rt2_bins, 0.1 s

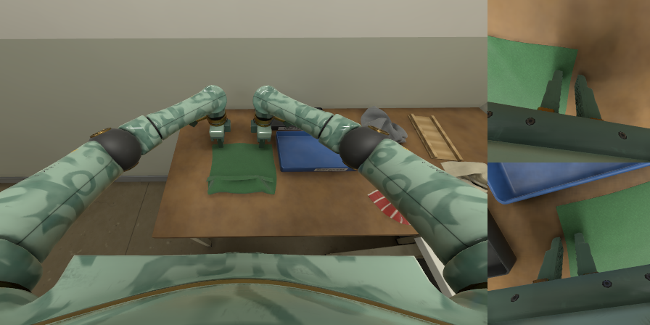R 565 -71 19, -1 -1 -100, -100 -1 1, 18. L 568 95 18, -1 0 -100, 100 0 -1, 19. Base. Head 0 58. Camera 140 0 546, 53 0 -85, 0 -100 0

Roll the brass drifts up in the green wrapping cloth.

0 128 128 127 128 128 128 214 128 128 127 128 128 128 211 128 128 128 128 128
